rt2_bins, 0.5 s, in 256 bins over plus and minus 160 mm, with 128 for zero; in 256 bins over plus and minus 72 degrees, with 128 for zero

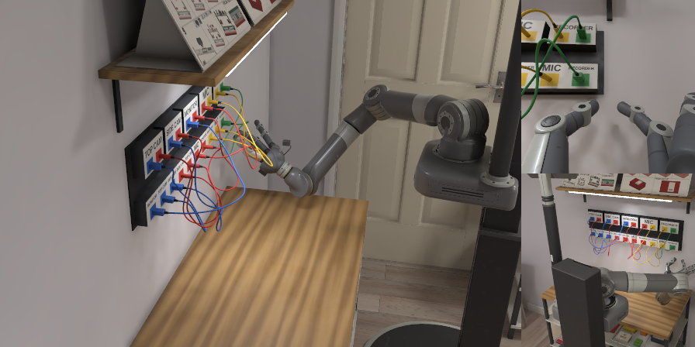R 793 -51 1028, 83 7 56, 12 -99 -5, 31, tips 0 -28 176, 30 124 158, 0 26 178, -30 125 157. Base. Camera -7 1846 1852, 32 -85 -42, -93 -36 1

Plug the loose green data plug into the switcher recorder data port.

0 96 80 114 125 154 129 204 128 128 128 128 128 128 128 128 128 128 128 128 128 128 128
